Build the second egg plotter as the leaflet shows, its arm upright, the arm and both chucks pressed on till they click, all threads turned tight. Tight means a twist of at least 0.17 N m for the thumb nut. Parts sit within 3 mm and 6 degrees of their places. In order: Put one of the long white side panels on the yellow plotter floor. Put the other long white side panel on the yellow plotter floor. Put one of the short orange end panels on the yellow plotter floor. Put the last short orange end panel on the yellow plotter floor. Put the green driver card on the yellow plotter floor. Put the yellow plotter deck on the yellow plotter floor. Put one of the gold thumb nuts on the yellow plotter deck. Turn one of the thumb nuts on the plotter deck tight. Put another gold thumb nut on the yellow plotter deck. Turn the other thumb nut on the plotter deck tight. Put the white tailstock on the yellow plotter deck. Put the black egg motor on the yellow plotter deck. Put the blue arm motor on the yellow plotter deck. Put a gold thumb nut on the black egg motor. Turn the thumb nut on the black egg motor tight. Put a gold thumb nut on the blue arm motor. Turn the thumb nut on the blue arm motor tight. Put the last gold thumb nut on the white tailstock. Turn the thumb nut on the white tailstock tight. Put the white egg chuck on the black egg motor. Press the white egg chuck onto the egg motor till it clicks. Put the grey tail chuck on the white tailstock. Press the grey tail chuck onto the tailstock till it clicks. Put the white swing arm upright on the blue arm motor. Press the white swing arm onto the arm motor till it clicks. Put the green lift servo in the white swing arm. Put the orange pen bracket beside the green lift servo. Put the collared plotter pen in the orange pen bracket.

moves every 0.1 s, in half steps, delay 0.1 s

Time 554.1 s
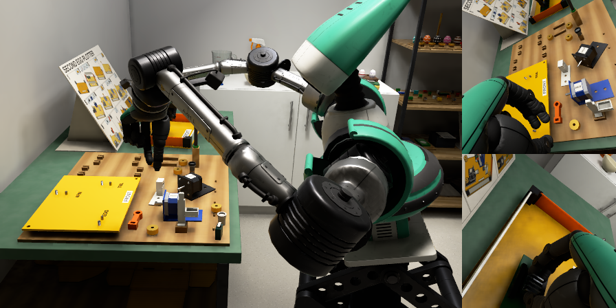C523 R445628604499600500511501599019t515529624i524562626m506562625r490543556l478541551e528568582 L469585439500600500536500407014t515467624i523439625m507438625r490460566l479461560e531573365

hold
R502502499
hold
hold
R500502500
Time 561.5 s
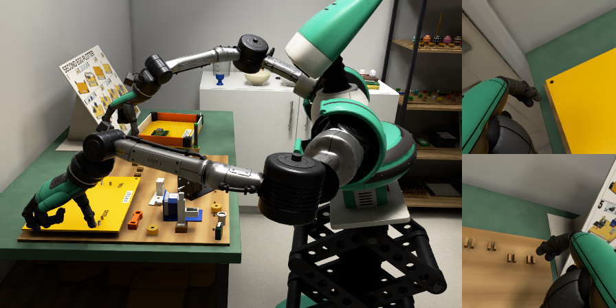C523 R426613540494599485408501538090t515495625i524599626m506599625r490540566l479540559e517561593 L422620440497598521600501509089t515505625i523401625m507401626r490460566l479461560e528580404

R482526401494466501500
R485530420496470502500e482550453
R488530439496474502500e485554467
R491526466496480502500e491544487 Le500494500
R495518482496488502500e493532495
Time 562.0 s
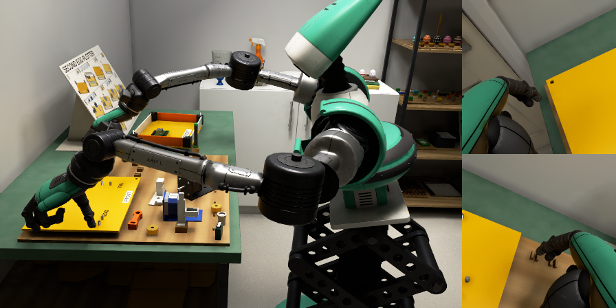C523 R422619517498598481401501512090t515495625i524599626m506599625r490540566l479540559e512572580 L422620440497598521600501509089t515505625i523401625m507401626r490460566l479461560e528580404

Re499512503
R502504499
R501500502500500500500
hold
hold
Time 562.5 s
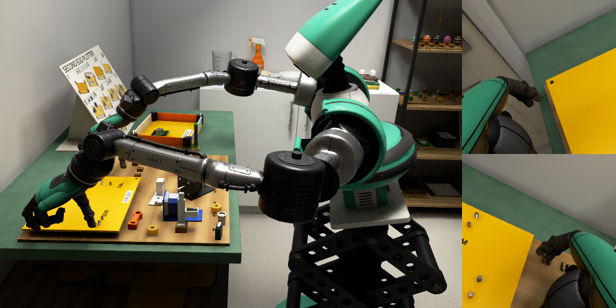C523 R421622515499598479400500506090t515495625i524599626m506599625r490540566l479540559e512576579 L422620440497598521600501509089t515505625i523401625m507401626r490460566l479461560e528579404

hold
hold
L501500502
R501498502
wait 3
R500510500 L501510502
R500522500e497520504 L501522502
